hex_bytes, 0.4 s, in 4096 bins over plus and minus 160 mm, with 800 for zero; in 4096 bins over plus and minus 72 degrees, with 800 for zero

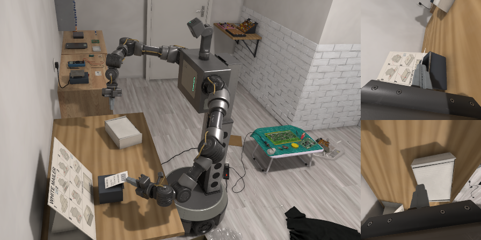R -347 970 1627, 1 95 -30, 83 17 54, 0. L -162 1031 1072, -82 14 55, 20 98 6, 0. Base. Camera 1139, 4 53 85, 100 -8 0

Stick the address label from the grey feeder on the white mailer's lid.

800800800800800800FF784C62A7C1800800800FFF800800800
